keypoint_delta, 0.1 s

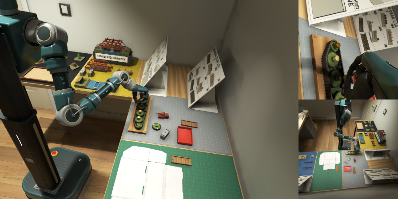R 25 761 897, 26 93 -26, 80 -5 60, 4, tips 17 33 106, 18 59 108, 7 45 63, -10 42 56, -22 42 51. Base. Camera 826, 5 63 77, 100 -9 0

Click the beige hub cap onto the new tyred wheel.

R500501500504501503497501498t500505497i501493496m500500500r500500500l500500500 B500500500
